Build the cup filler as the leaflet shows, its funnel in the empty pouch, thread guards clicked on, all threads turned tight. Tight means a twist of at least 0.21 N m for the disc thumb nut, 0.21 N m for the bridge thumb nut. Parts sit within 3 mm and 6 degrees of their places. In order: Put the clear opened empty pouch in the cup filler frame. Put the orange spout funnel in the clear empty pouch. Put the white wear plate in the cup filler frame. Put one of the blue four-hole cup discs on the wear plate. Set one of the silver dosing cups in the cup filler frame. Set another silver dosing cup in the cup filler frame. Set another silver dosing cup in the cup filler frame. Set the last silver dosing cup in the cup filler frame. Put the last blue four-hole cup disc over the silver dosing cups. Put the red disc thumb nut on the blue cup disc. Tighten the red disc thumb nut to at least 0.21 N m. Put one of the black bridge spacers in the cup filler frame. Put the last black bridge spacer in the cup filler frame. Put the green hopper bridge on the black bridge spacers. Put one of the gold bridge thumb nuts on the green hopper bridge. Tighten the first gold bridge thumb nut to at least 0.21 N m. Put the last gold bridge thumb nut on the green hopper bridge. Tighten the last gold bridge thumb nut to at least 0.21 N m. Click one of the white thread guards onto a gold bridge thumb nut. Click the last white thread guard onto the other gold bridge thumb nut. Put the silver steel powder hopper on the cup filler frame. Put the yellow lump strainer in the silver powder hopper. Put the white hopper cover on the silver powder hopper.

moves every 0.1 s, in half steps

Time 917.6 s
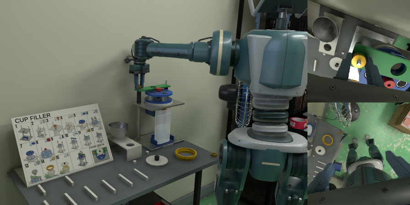C516 R633512604500600501598501482110e701474576 L481597657500600501576500564029e490536582

L502500499498614501500
L502500499498616501500
L502500499500616500500
L502500499500616500500
L502500499498616501500
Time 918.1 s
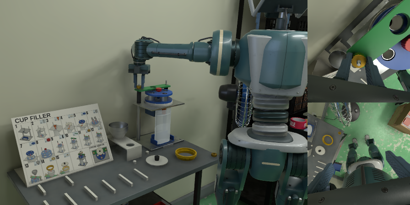C516 R633512604500600500598501482110e701474576 L481597657500600501593500464029e490536582

L502498499499616503500
L502498499500616500500
Re500502500 L502498499500616500500e500492500
L502498499500616500500
L502498499500608500511
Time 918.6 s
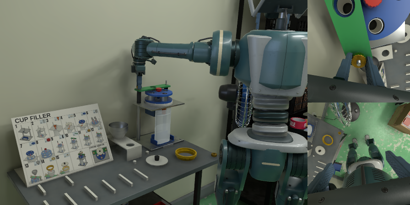C516 R633512604500600500598501482110e701474576 L481597657500600500510500401029e490536582

L502498499500566500500
L500500500500524500500
hold
hold
hold
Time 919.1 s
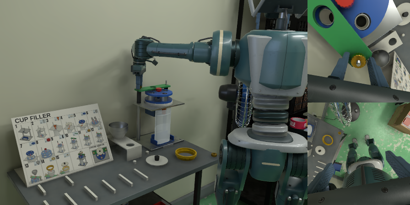C516 R633512604500600501598501482110e701474576 L481597657500600500481500402040e490536582

hold
L500500500500452500500
L500500500500404500500
L500500500500386500500
L500500500500384500500
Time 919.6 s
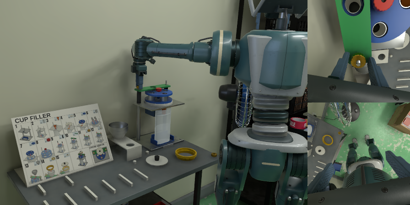C516 R633512604500600501598501482110e701474576 L481597657500600500537500407040e490536582

L500500500500384500500
L500498500500386500500
L500500500500386500500
L500500500500384500500
L500500500500386500500
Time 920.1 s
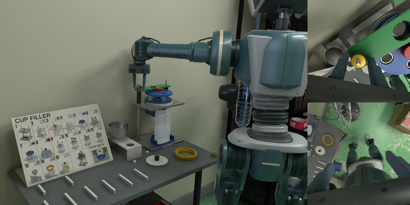C516 R633512604500600501598501482110e701474576 L481597657500600500600500499040e490537582

L499500498500386500500
Re500502500 L500500500502384499500e499494498
L500500500502386499500
L500498500500386500500
L500500500500386500500
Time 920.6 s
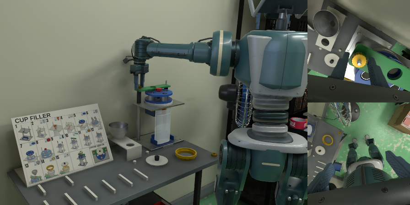C516 R633512604500600501598501482110e701475576 L481597657500600500547500588040e490536582

L500500500500386500500
L500502500500386500500
L500500500500384500500
L500500500500394500477
L500500500500434500500
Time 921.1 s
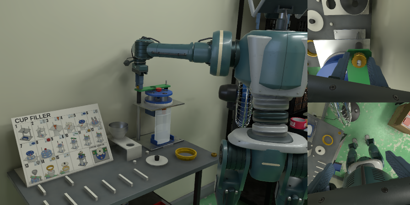C516 R633512604500600501598501482110e701475576 L481597657500600500451500587034e490536582

L500500500500476500500
hold
L502500499500508500500
L502500499500548500500
L502500499500592500500
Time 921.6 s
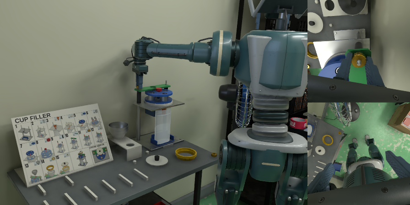C516 R633512604500600500598501482110e701475576 L481597657500600500469500595029e490537582

L501500497500612500500
Re499500498 L501500497500614500500e499494498
L502500499500616500500
L502500499500616500500
L502500499500614500500
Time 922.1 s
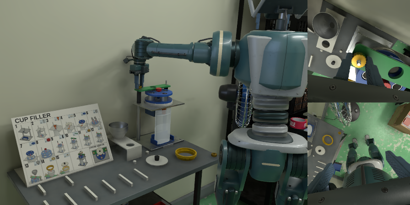C516 R633512604500600500598501482110e701475575 L481597657500600501569500573029e490536582

L502500499500616500500
L502500499500616500500
L502500499498616501500
L502500499498616501500
L502500499500616500500
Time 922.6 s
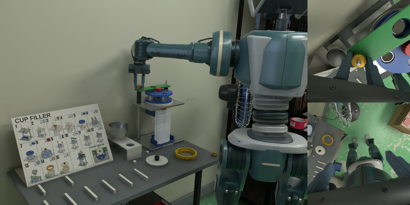C516 R633512604500600501598501482110e701475576 L481597657500600501596500474029e490536582

L502500499500614500500
L502500499498616501500
Re500500500 L502500499498616501500e500492500
L502498499500614500500
L502498499500616500500
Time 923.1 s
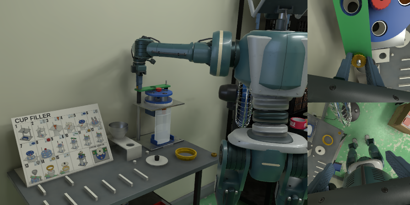C516 R633512604500600500598500482110e701475576 L481597657500600500522500402029e490536582

L502498499500608500511
L502498499500568500500
hold
L500500500500504500500
hold
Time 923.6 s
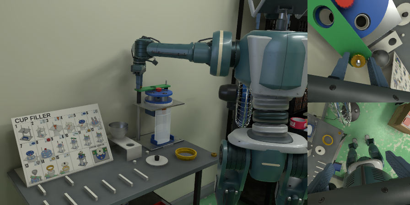C516 R633512604500600501598501482110e701475575 L481597657500600500481500402040e490536582

hold
hold
L500500500500452500500
L500500500500404500500
L500500500500386500500
L500500500500386500500
